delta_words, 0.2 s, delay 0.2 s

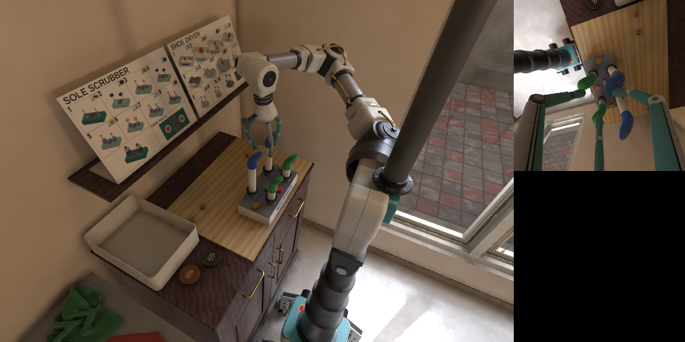R 37 658 802, 8 99 8, -26 -5 96, 61, tips 0 -38 199, 32 18 200, -32 18 199. Base. Camera 1019, 0 69 72, 100 0 0

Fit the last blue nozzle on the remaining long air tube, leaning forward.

R right 76 up 38 near 2 tipnear 4 tipleft 4 open 1t500500500i499500500m500500500 B500500500
